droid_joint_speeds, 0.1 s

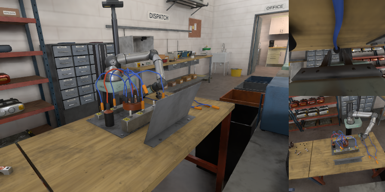R joints -65 81 -57 112 -126 -96 139, 281 126 27, -81 -10 -57, 11 -99 0, 34. Torso joints 591. Base. Camera 1258 -888 444, -66 69 -29, 73 68 -5

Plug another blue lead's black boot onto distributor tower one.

[0.04, 0.03, 0.04, 0.01, 0.02, -0.03, 0.02, 0.69, 0.000, 0.000, 0.000, 0.00]
